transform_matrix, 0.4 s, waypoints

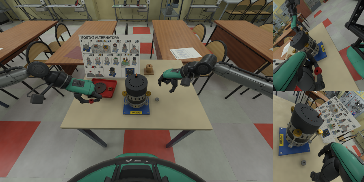R 454 -160 959, 0 0 -100, 68 74 0, 33, tips 15 15 125, 15 82 126, 6 43 74, -10 40 66, -21 39 60. L 358 211 965, 0 0 -100, -16 99 0, 9, tips 18 -30 107, 18 -62 108, 7 -45 64, -10 -42 57, -22 -41 52. Base. Head 0 48. Camera 103 0 1366, 63 0 -78, 0 -100 0
right matrix: -0.737 0.676 0.003 0.454 0.676 0.737 -0.002 -0.160 -0.004 0.000 -1.000 0.959; gripper: 0.033; thumb: 0.015 0.015 0.125; index: 0.015 0.082 0.126; middle: 0.006 0.043 0.074; ring: -0.010 0.040 0.066; little: -0.021 0.039 0.060
left matrix: -0.987 -0.162 -0.004 0.358 -0.162 0.987 0.001 0.211 0.004 0.002 -1.000 0.965; gripper: 0.009; thumb: 0.018 -0.030 0.107; index: 0.018 -0.062 0.108; middle: 0.007 -0.045 0.064; ring: -0.010 -0.042 0.057; little: -0.022 -0.041 0.052
base: 0.000 0.000 0.000
head: -0.002 0.837

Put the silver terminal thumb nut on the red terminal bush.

right matrix: -0.698 0.716 0.003 0.461 0.716 0.698 -0.003 -0.135 -0.004 0.000 -1.000 0.885; gripper: 0.023; thumb: 0.015 0.020 0.124; index: 0.015 0.073 0.126; middle: 0.006 0.044 0.074; ring: -0.010 0.040 0.065; little: -0.021 0.039 0.059
left matrix: -0.987 -0.162 -0.006 0.391 -0.162 0.987 -0.001 0.151 0.006 0.000 -1.000 1.037; gripper: 0.000; thumb: 0.017 -0.032 0.105; index: 0.019 -0.057 0.106; middle: 0.007 -0.044 0.064; ring: -0.011 -0.042 0.057; little: -0.021 -0.041 0.052
